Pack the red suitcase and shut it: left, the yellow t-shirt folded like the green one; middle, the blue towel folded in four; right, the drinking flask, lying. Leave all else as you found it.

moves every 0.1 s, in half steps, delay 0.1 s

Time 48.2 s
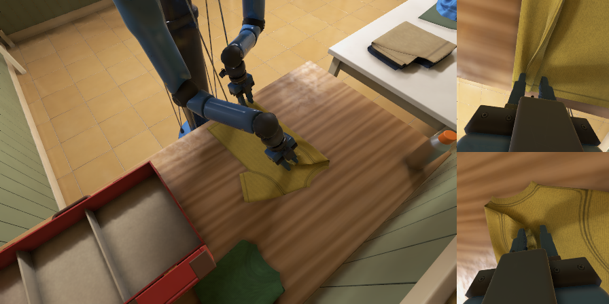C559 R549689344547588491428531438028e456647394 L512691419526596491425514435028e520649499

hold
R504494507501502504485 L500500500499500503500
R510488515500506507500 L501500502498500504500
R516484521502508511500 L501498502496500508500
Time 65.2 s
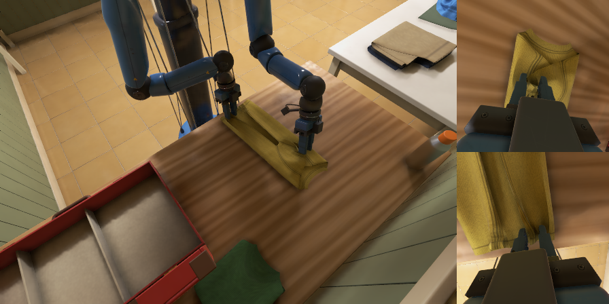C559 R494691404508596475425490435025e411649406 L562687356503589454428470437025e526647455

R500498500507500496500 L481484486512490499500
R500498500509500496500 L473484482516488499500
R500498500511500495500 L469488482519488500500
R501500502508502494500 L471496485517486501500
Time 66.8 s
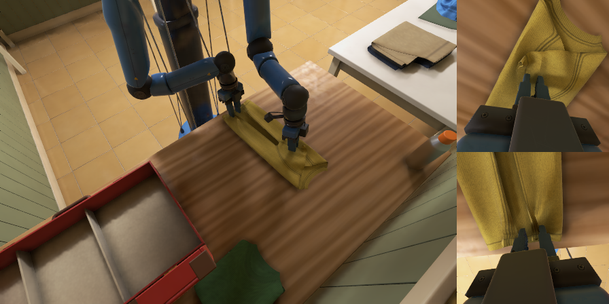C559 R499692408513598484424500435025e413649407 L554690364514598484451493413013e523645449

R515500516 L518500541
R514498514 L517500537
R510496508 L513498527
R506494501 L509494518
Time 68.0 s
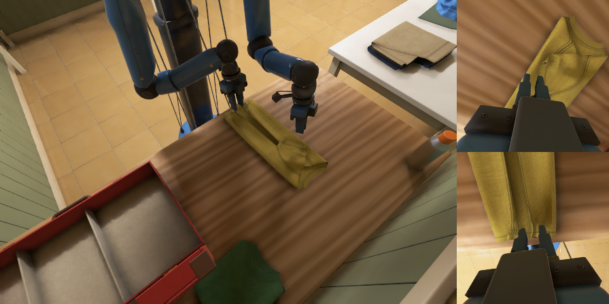C559 R501680406514598484424500435025e418650408 L559677374514598484451493413013e524647454

hold
hold
R508494483500500500509 L505498497500502500521
R516488463499500498500 L510496493499504498500
R527484444499500496500 L516494492497506499500
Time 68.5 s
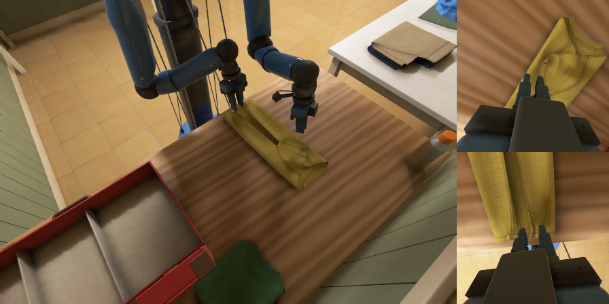C559 R502679403514598484424500435025e420651409 L560677373514598484450493414013e525647453

R535482429499500496500 L519494490496508498500
R539484424498500494500 L520494487496510498500
R540486426498500494500 L519494485494510499500
R538488427498500494500 L521494484494510499500
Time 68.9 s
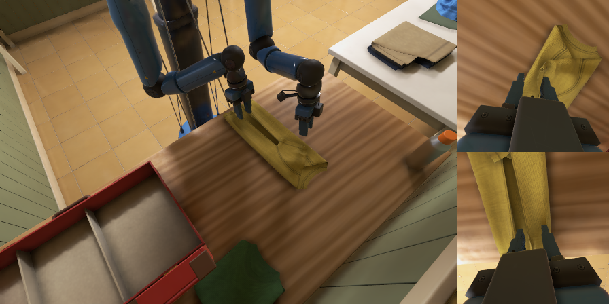C559 R510675388518597484424503435034e429651410 L564676371514597480444491418034e527646451

R538490427498500494500 L521496484496508498500
R539492429499500496500 L518498483496508498500
R541494432499500496500 L519498482496510498500
R541494432498500494500 L519498482496510498500
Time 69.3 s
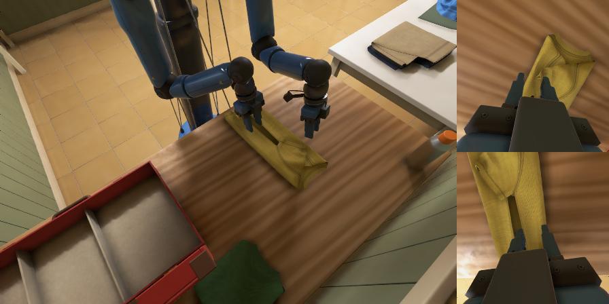C559 R517673374521596484425506435034e437651408 L568675367514596476439489421034e528645450

R542496434498500494500 L519498482494508499500
R544498435498502494500 L518498481494508499500
R544498435498502494500 L520498480496510498500
R543498438498500494500 L520500480496508498500
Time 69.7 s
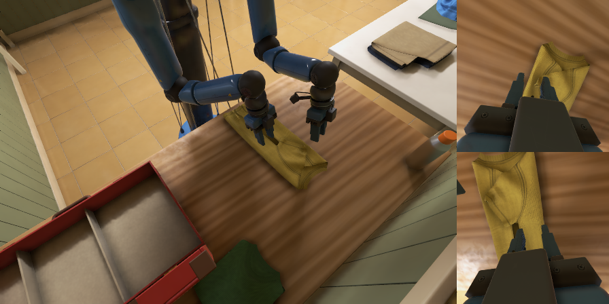C559 R527673358525595484425509435034e448650402 L572675363513595472434488426034e530644448

R544502440499500496500 L518504481497506499500
R545512441501500494500 L515510476496506501500
R547520440501500494500 L513516472496506501500
R545528441499500496500 L512524471496504501500
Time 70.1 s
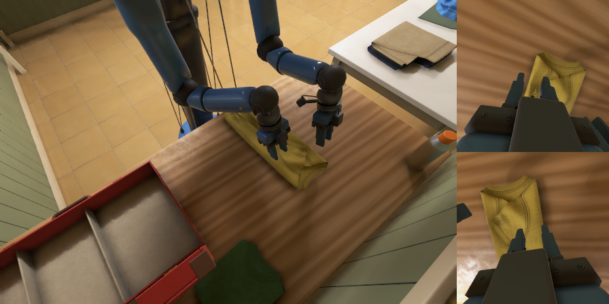C559 R537674345529594484425512435034e457647394 L576676358512594469429486431034e533642444

R546534443501500494500 L512530468494504499500
R547542445500500493500 L510536467496506498500
R545544449 L507534467497504499500
R536538460499502496500 L505528471496502501500
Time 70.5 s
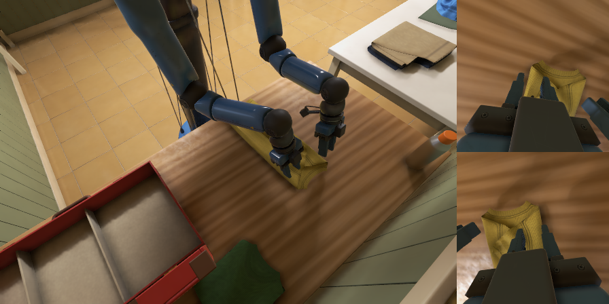C559 R547682331532593485426515435034e465642386 L579683351511593466427484434034e535640441

R526526471 L506522479496502501500
R513512487501500497500 L503510491
R503502498 L499502498500502500500
L498498501
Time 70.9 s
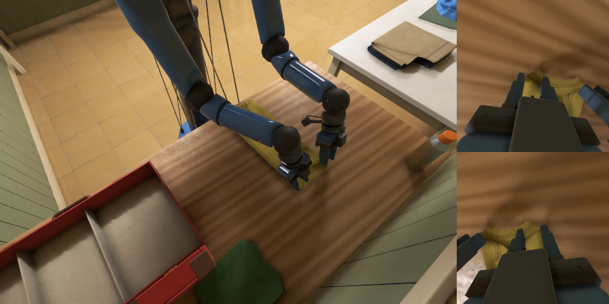C559 R553688324534593485425517436034e470639382 L580688346510593464426482435034e537638438

hold
hold
hold
R498508501496500505500 L498508501504500495500
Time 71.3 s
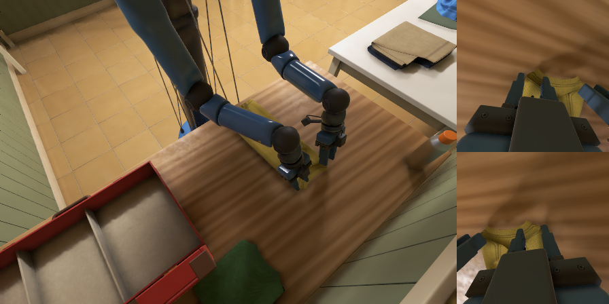C559 R553688324535593485426517436034e469639382 L580688346510593464425483436034e537638438

R497516502491500508500 L495516503508498490500
R497520502491500508500 L493520504507498488500
R497520502492500510500 L495518503508500490500
R498510501 L497510502
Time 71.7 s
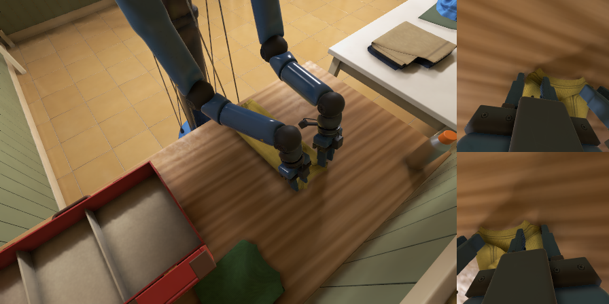C559 R553692325529593480425509435034e471639383 L579692347516593468425491435034e535638437

hold
hold
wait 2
R498500501 L500500500
R500504500 L500502500
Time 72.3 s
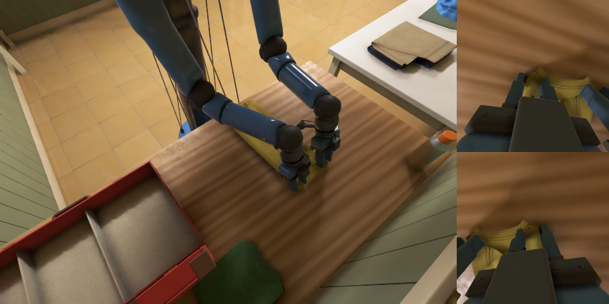C559 R553692325528594479425507435034e471639383 L579692347517594470425493435034e534638437

R500504500 L500504500
R500504500
R500506500 L500502500
hold
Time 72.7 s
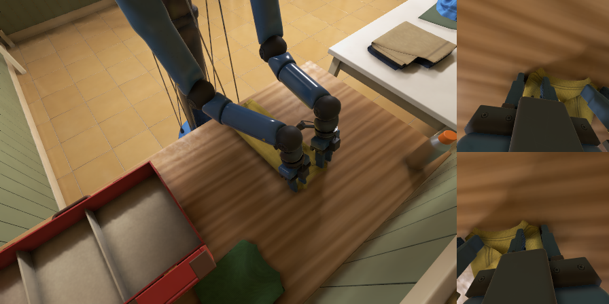C559 R553693325528594479425507435034e471639383 L579693347517594470425493435034e534638437

R500506500 L500504500
hold
R501506502500500500494 L499504498500500500493
R502506503 L497504495
R506506506501500502487 L494504494502500499487
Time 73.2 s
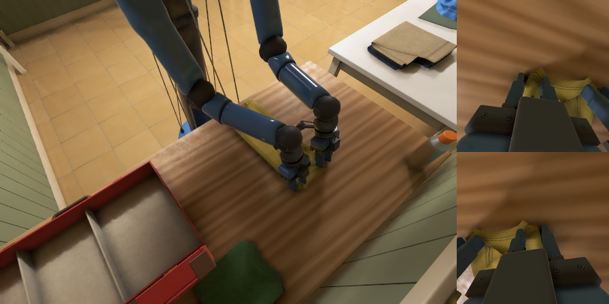C559 R553693325528594478425507435034e471639383 L579693347517594469425493435034e534638437

R506506506 L495504496
R505508504498500501492 L496504498500500500492
R506508506 L495506496
R503508505501500502495 L497506495500500500495
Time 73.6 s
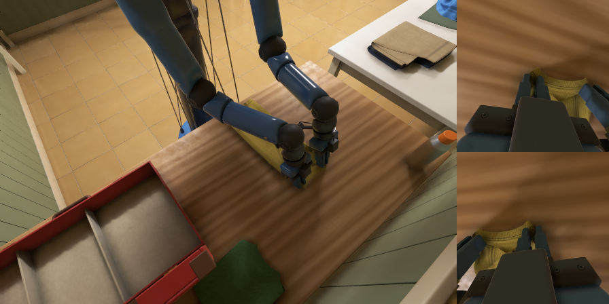C559 R554693326528594478425507435013e472638383 L577693346518593469425493435013e534638436

R503508505 L494506494
R505508504 L494506494502500499495
R506510506500500500500 L497506495
R504508507 L498506497501500502500
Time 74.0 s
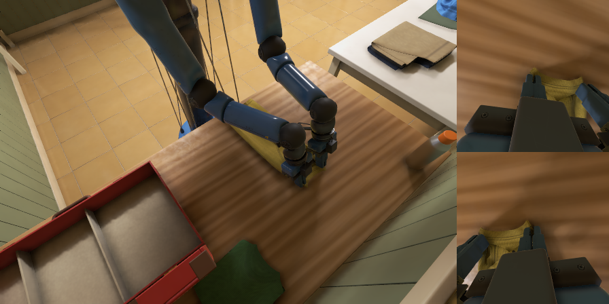C559 R555693327527594478425507435007e472638383 L576693345518593469425493435003e534638436

hold
hold
L499504498
R500508500
L500506500
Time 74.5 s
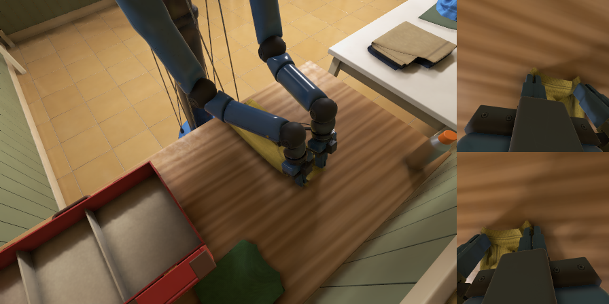C559 R556693327528594478425507435007e472638384 L576693344517594470425493435003e534637435

L502506499
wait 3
R501506502 L500504500
R497498507502500499500 L496496505498500501500
R491486511504500495500 L491484511495500503500
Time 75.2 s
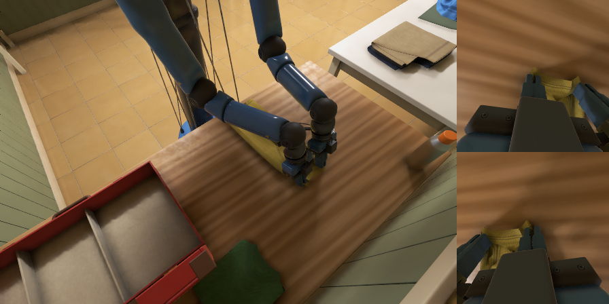C559 R555693328528594478425507435007e472638384 L575693345517594469425493435003e534637435

R485470517503500491495 L486468519491500504500
R482456524504502488500 L480456525489498505500
R478454529505502489500 L477454530491498504500
R475456528503500491500 L477456530491500504500
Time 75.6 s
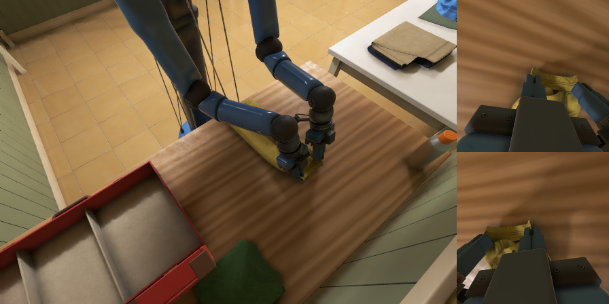C559 R552686332534592481425515436005e467642387 L572685349515592463425486435003e531641442

R475460528502500492500 L477460530492500503500
R477460530502502492500 L477460530492500503500
R476460533502502492500 L474460529492498503500
R474462534502500492500 L473462532492498503500
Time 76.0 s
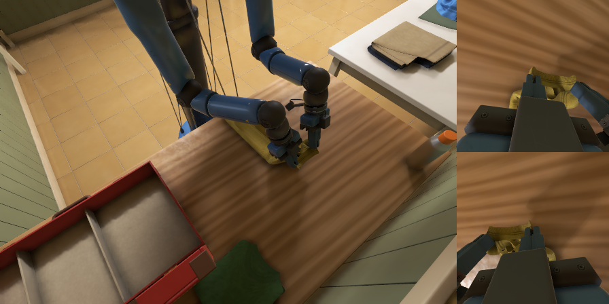C559 R547676339540590482426521436004e460645391 L567676356513589457426480436003e528645450

R474462534502500492500 L472464533492500503500
R473462535502502492500 L473464532492500503500
R473462535501502494500 L473462532495500503500
R473462535501500494500 L473462535495498503500
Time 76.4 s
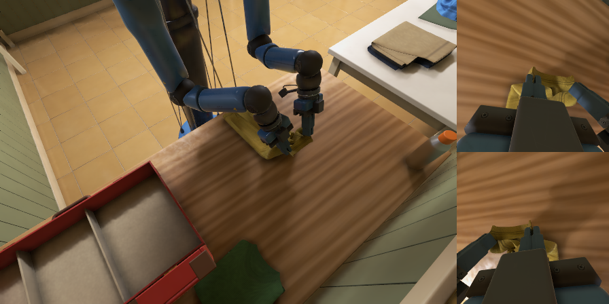C559 R540668346546587482427526437004e453648396 L560668363512587452427475437003e524648458

R473460535503500493500 L471462536495498503500
R471458536 L471458536495500503500
R471460536502500496500 L471458536495500503500
R471464536504500495500 L471464536495500503500
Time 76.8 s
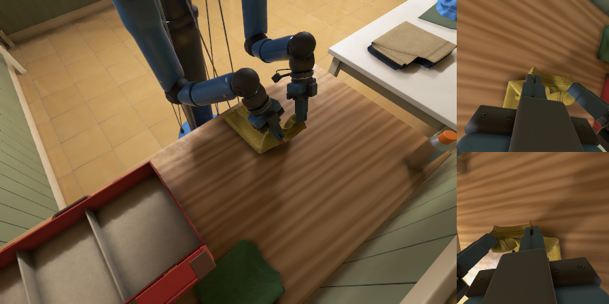C559 R534658354549585483428529438004e448650400 L554658371510585449428471437003e521650464

R470470539503500493500 L470470534495500503500
R470476539501500494500 L468476535497500502500
R472486538502500496500 L469486537497500502500
R469496537503500498500 L470498539498500504500
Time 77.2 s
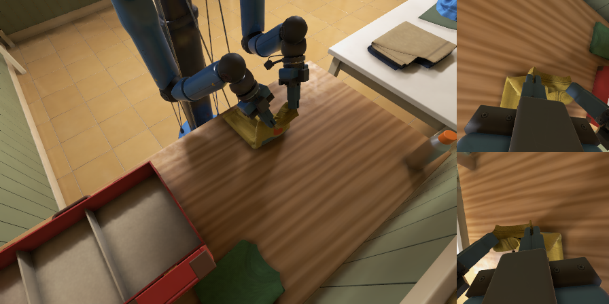C559 R527652363553584484429533438004e442651404 L547652379509584446429467438003e518651470

R469508537504500499500 L469510537501502504500
R470518539506500501500 L469520537501502504500
R469528540506498501500 L469528537501502504500
R469536540506498501500 L470534539502502506500
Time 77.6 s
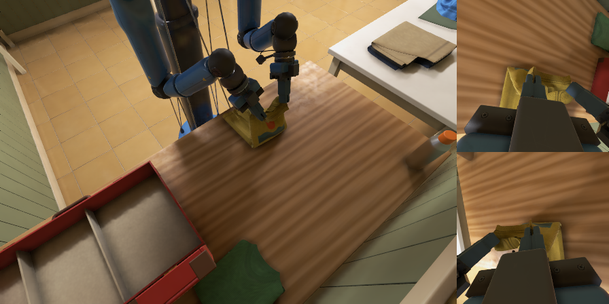C559 R521655371553584487429535439004e433651409 L541655388506584446429465439003e514651480

R469540540506498501500 L470540539
R469540537504498499500 L469540537501500504500
R469540537504498499500 L469540537502502506500
R471538536506498501500 L471540536503502505500
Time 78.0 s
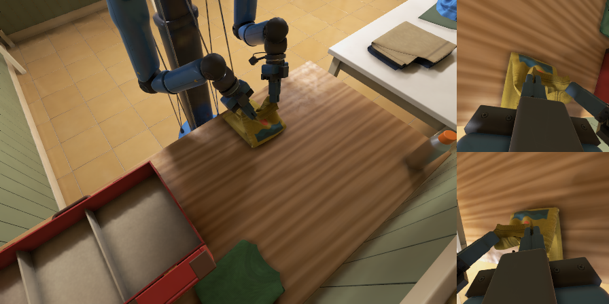C559 R513665381552585491430537439004e417650417 L533665398501585447430463439003e508650497

R473538535504498502500 L473540532502502503500
R474540534504498502500 L475540531502502503500
R475542531505498504500 L476540533505502504500
R475542531505498504500 L476542533505502504500
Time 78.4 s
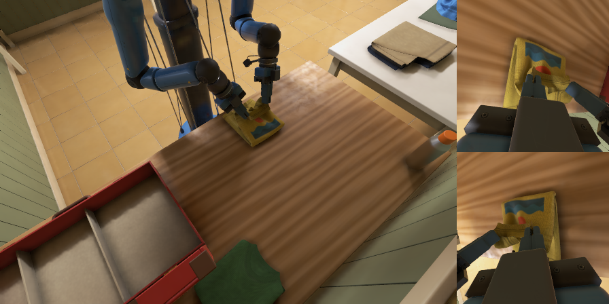C559 R508673388551586494430537439004e408648419 L528673404499586449430463439003e506647506

R475544531504498502500 L475544531502502503500
R475544531504498502500 L474544529502502503500
R473542532508496504500 L475542531506504506500
R475540531509496506500 L477542530507504507500
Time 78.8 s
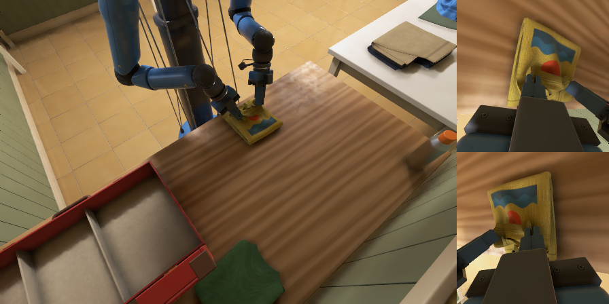C559 R502683395548587498430537439004e399644420 L522683411496587451430463439003e505644515

R480534525506496506500 L482534524507504507500
R488524518505498504500 L487524516
R492514510 L494512509504502502500
L498504504
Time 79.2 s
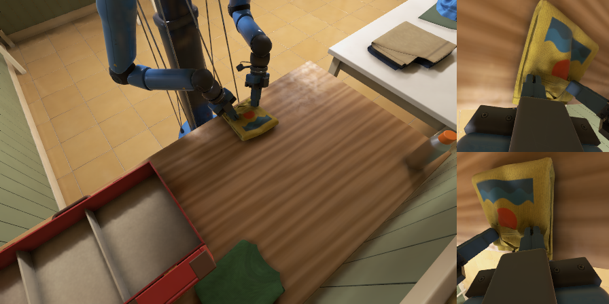C559 R498689400545589502430538440004e395643420 L519690416491589455430463439003e504642519

R500500500501498502500
R500500500
hold
hold
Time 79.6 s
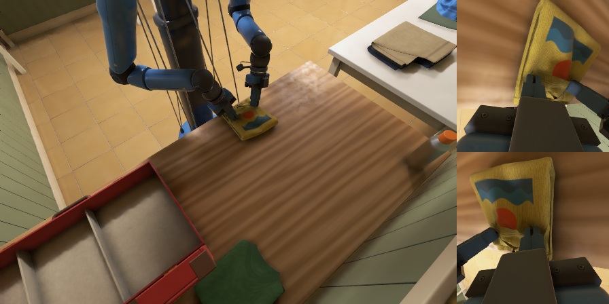C559 R498689400545589503430537439004e395643420 L519690416491589456430463439003e504642519

hold
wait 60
R507488493501496497500 L507488493497504502500
R515476483503492493500 L513474484492510503500
R521464474503486491500 L522462476491514504500
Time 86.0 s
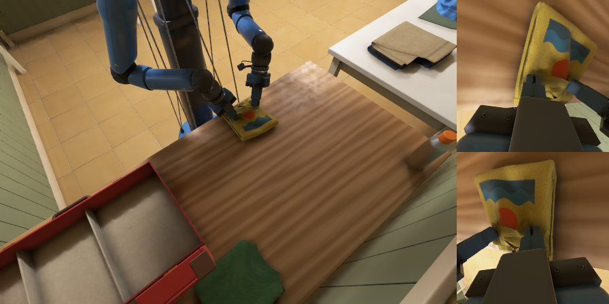C559 R500687398547588505433539438004e398643422 L520687414488588454428461443003e502643517

R526454471501480487500 L528452470489518505500
R528452470500478486500 L530452468488522503500
R528456470498476487500 L526456471486524500500
R523460470496474486500 L525460472486526497500
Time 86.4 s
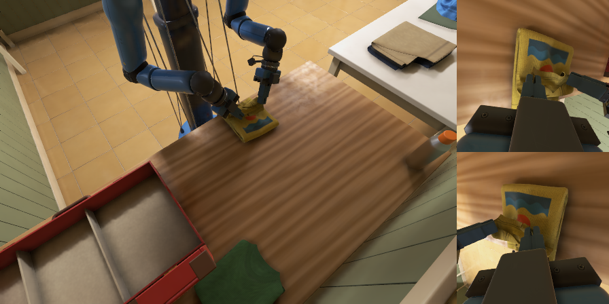C559 R505677391554583514448545428004e408647425 L526677408479583449421455459003e500647505

R522462471493472486500 L523462473486528493500
R521466474491472487500 L521466474486530493500
R521468474490470488500 L521468474486530493500
R520468475488470486500 L520468475485528491500
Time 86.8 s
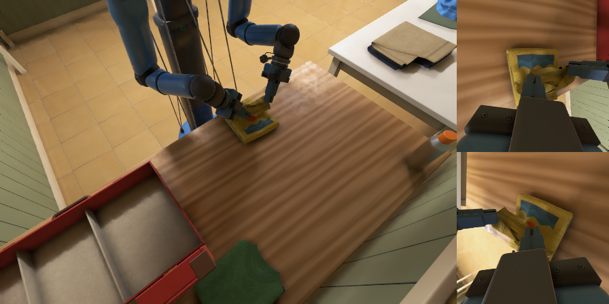C559 R509670386558579520467545417004e416649423 L531670402472579446413455480003e502649497

R518470476490472485500 L518470476485528491500
R517472479491472487500 L516472477486528493500
R516472480491470487500 L515472478486528493500
R516472480488472486500 L516472480485528491500
